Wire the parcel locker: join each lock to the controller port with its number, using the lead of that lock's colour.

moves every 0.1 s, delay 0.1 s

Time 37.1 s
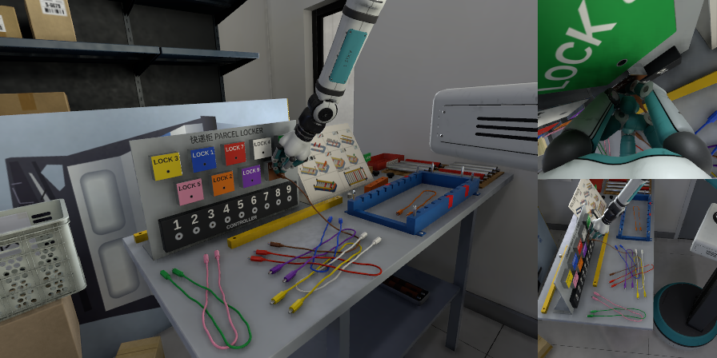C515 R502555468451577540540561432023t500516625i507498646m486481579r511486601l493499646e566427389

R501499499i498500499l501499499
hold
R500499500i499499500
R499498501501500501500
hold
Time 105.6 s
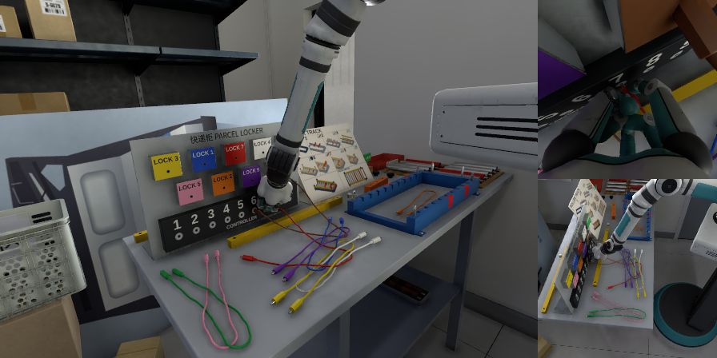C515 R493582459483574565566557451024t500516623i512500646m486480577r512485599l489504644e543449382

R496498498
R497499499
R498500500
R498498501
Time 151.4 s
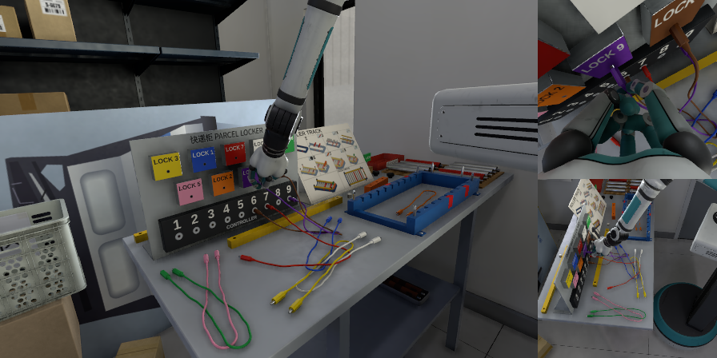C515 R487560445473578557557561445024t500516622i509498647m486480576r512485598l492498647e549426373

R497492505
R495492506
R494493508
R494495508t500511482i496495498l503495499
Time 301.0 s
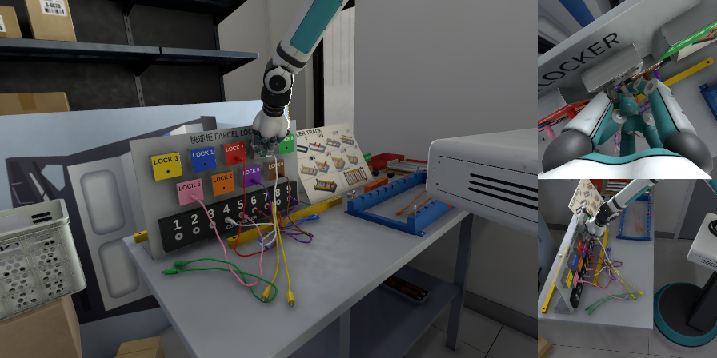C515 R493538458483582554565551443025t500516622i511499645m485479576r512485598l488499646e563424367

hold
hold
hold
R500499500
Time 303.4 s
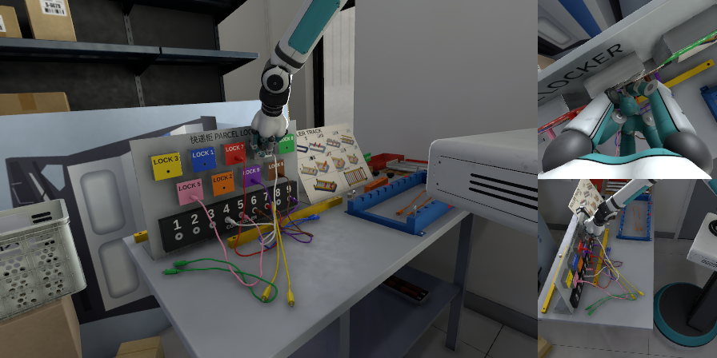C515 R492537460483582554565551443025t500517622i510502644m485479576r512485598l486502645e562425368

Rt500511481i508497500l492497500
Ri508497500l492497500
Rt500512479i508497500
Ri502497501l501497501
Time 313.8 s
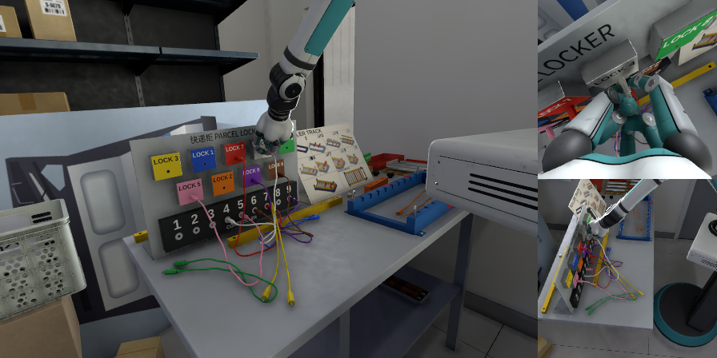C515 R495538456478576561561560448025t500516621i517494648m485479576r512485598l488488646e564422365

R502500497i499501499l498505500
Rt500511482l501503500
R502499499t500512481
R503500497t500512479
R505501494
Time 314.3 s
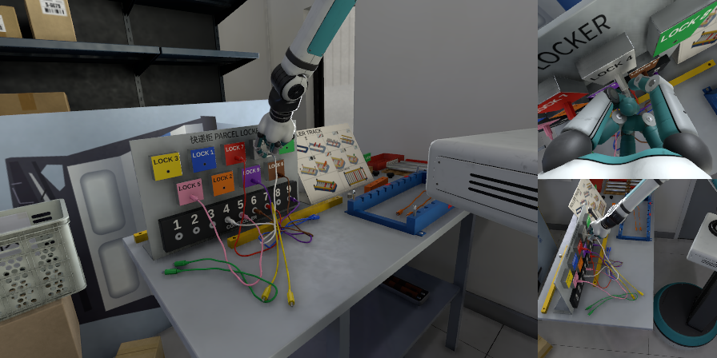C515 R495538455478576561561560448025t500516622i515495646m485479576r512485598l484494647e564422365

Rt500511483
hold
R502500499
Rt500511482
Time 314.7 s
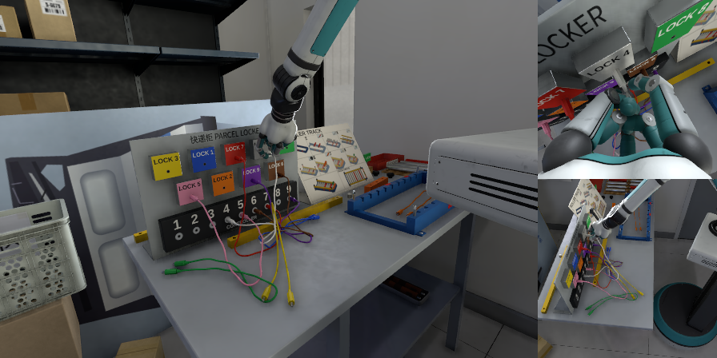C515 R496539454478576561561560448025t500516622i515495646m485479576r512485598l484495647e565421364

Rt500512481
Rt500512479
hold
Rt500511483
R502500499
hold
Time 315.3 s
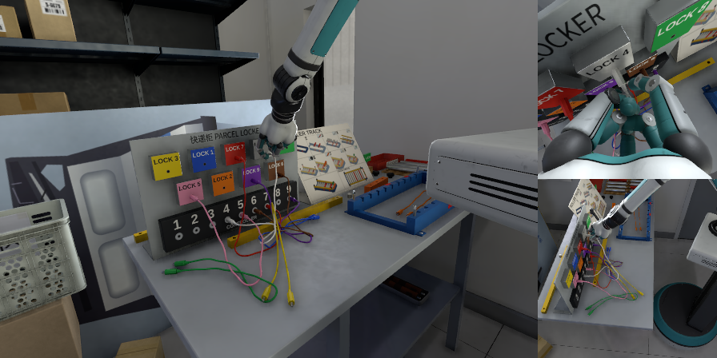C515 R496539454478576561561560448025t500516622i515495646m485479576r512485598l484495647e565421364

Rt500511482
R501498499t500512481
Rt500512479i492503499l507503499
Rl508503499
Rt500511483i492503499l509503499
hold
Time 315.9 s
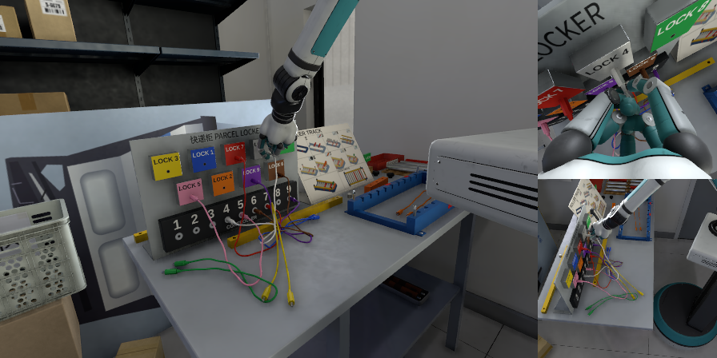C515 R497539454478576561561560448025t500517621i511497646m485479576r512485598l488496647e565421364

Ri494502499l507502498
Rt500511482i492502497l510502496
Rt500512480i489502495l513502493
Rt500512479i487502492l515502490
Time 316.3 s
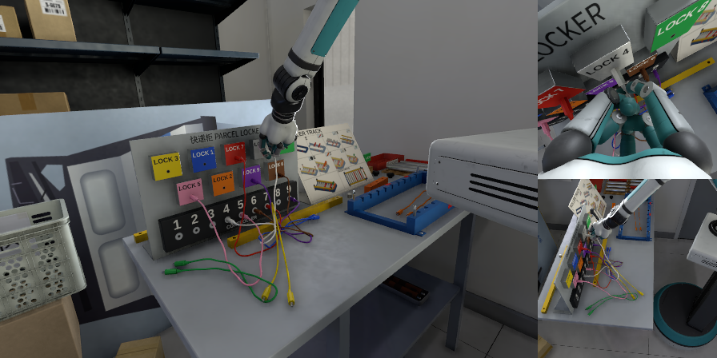C515 R497539454478576561561560448024t500516623i508498647m485479576r512485598l491498648e565421364

Ri485501490l514501491
Rt500511483i485501491
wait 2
R500498501
R498496503
R497494504
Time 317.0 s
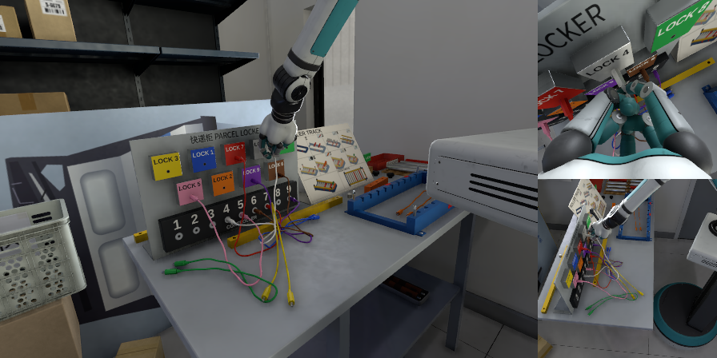C515 R496539454478576561561560448024t500516623i508499646m485479576r512485598l491499647e565421364

R496493505
R495494506
R494495507
R493494508
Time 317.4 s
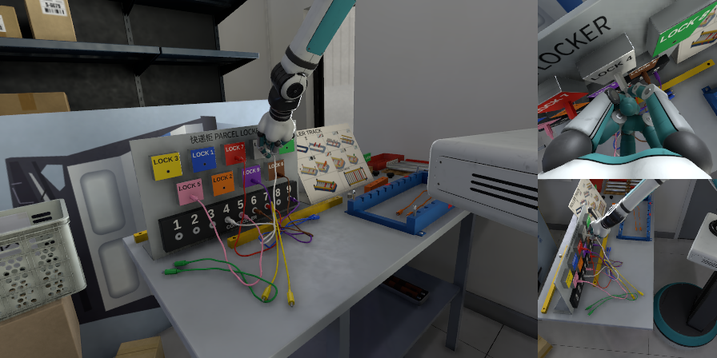C515 R495537455478576561562559448025t500516622i507505645m485479576r512485598l491505645e564422365

R493494509i498490500l504491500
R492494510t500512480i498486501l505487500
R492495510i499486501
R492494510l507488500
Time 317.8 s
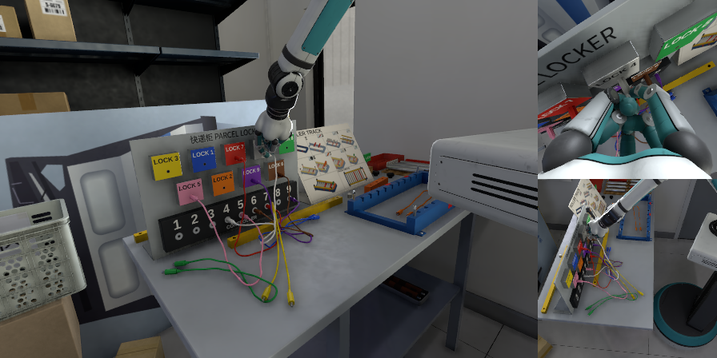C515 R494537457479577561562559448025t500516622i509507644m485479576r512485598l490508645e564423366

R491494511501500501500t500511483i498486502l507488500
R492494511i498486503l507488500
hold
hold
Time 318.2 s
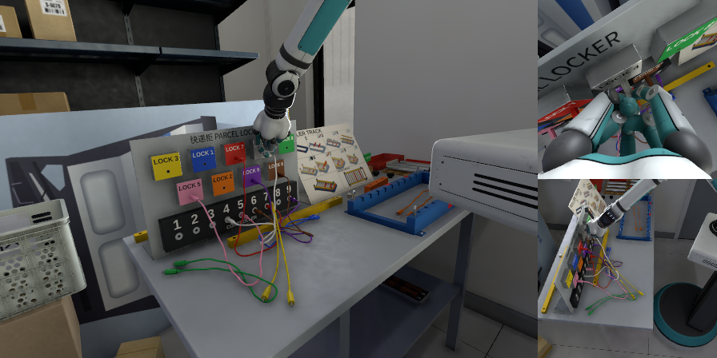C515 R493536457480577560562558447025t500516622i510511644m485479576r512485598l491512644e563424366

hold
R492495511502499502500
R492495512503499503500
R496496508502499502500
R500498502501499501500
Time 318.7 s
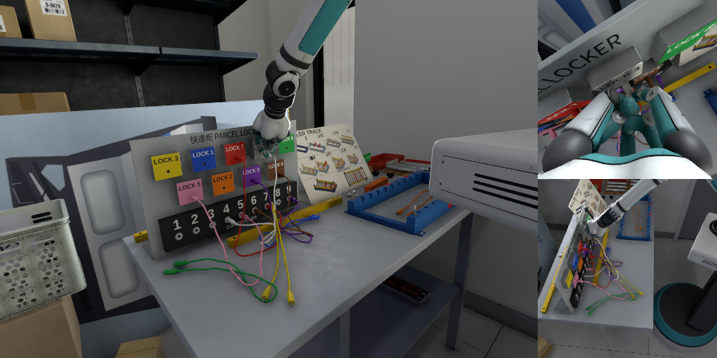C515 R493536458479576561561559447025t500516622i510512644m485479576r512485598l491513644e563424366

R503500500
R504500498
R504500497500500501500
R505501496t500512479i493489498l505487498
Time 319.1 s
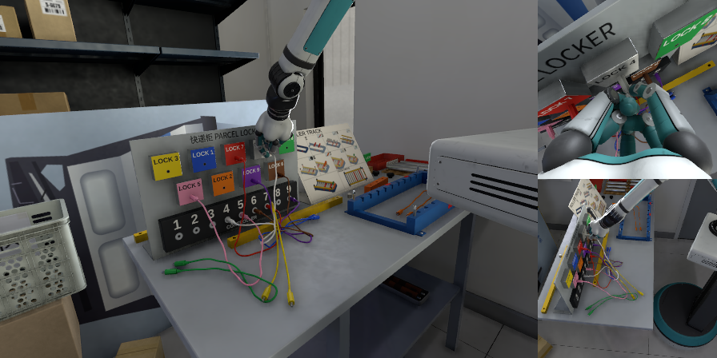C515 R494537456478576561561559448024t500516623i510503646m485479576r512485598l491503646e564422365

R507503495t500512480i490489497l507488497
R507504494t500511483i487491494l509489495
R504502496i484495492l513494492
Ri483503490l517502490
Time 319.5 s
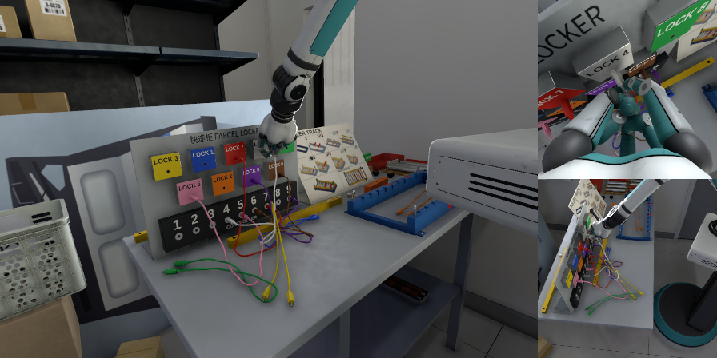C515 R497539454478576561561559448025t500516622i508490647m485479576r512485598l490490647e565421364

Ri485510489l516507490
R501499499
Rt500508489i505497500l497498500
Rt500512479i507493500l495495500
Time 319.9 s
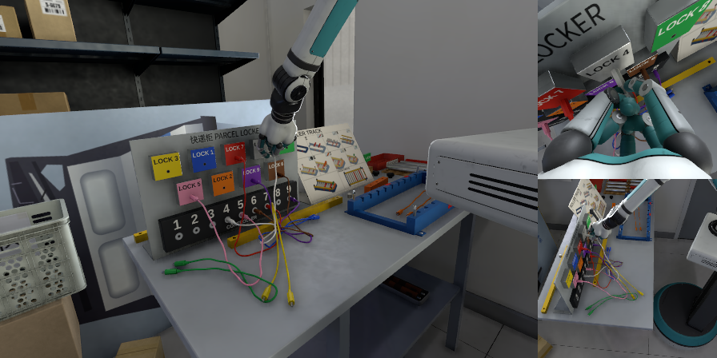C515 R496539454478576561561560448025t500516622i508493647m485479576r512485598l490493647e565421364

Rt500511483i506490500l494492500
Ri505493501
Rt500511483i502503501l499502500
Rt500511482i501508500l500507500
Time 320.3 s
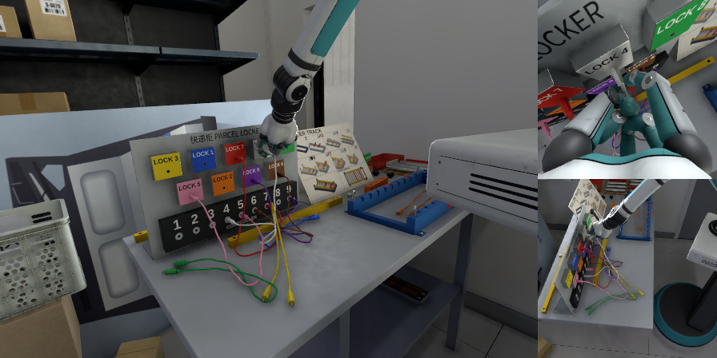C515 R497539454478576561561559448025t500516623i515484647m485479576r512485598l485486647e565421364

Rt500511481i500509500l500508500
Rt500512480
Rt500512478i500503499
Rt500512479l500501500
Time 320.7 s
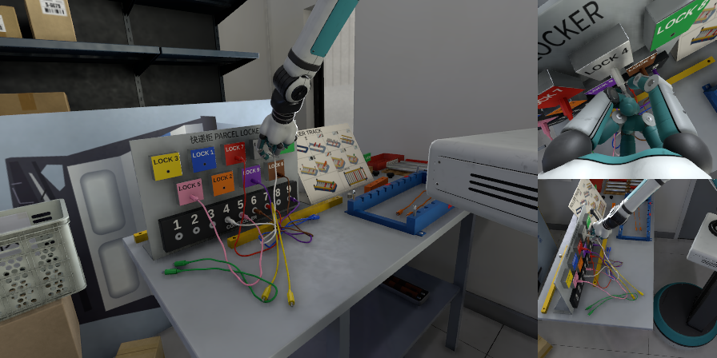C515 R497539454478576561561559448025t500516622i515493647m485479576r512485598l485494647e565421364

Rt500511483l500501500
Rt500511483
hold
R502498498
R505490491t500512480
R508482484t500512479
R503477477500497501500
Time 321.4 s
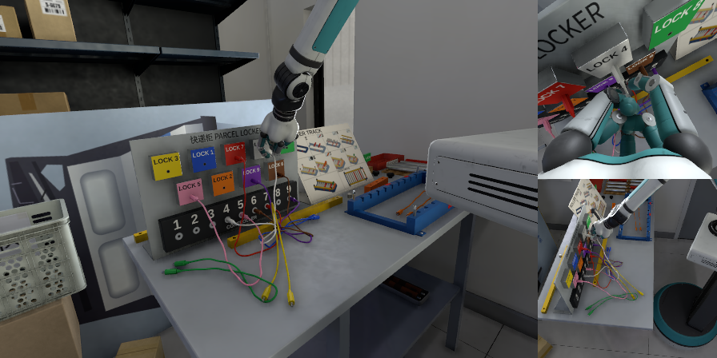C515 R498537451478576561561559448025t500516622i515495646m485479576r512485598l484495647e566420363

R494478473499494502500t500511483
R482484471498491504500
R472492469497488505500
R467498467496486505500
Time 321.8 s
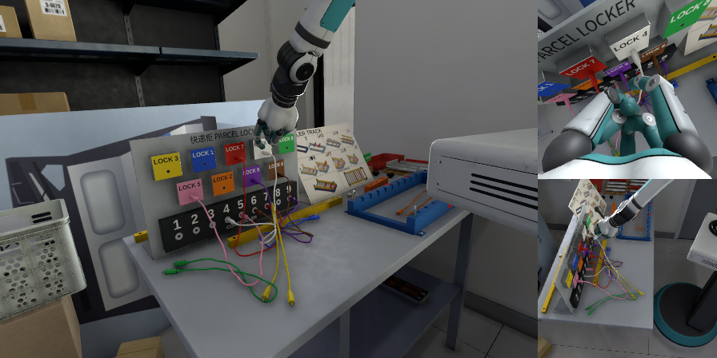C515 R493529439468576556564561453025t500516622i515495646m485479576r512485598l485495647e571414355

R465502466496485506500t500512480
R466508466496485506500t500512479
R467514467495485506500
R468521469495485506500t500511483
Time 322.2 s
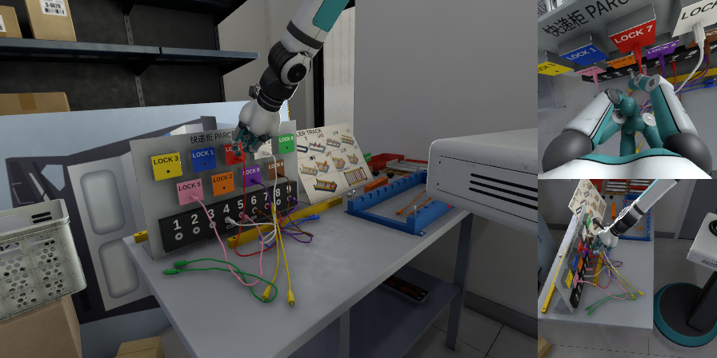C515 R477531424451576543568564464025t500516621i515495646m485479576r512485598l484495647e569414353

R469527470496486506500
R472532472497487507500
R474536474498488507500
R477541477499490507500t500512480
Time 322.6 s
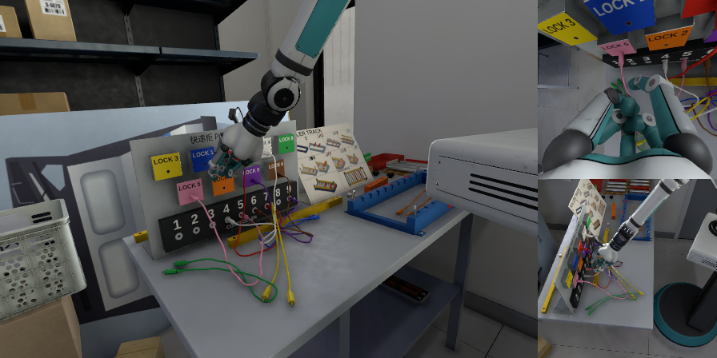C515 R463544410438574526569568474025t500516623i515495646m485479576r512485598l485495647e560420356

R479544479499491506500t500512479
R483547483500493505500
R486548486501494504500t500511483
R488545489501495504500
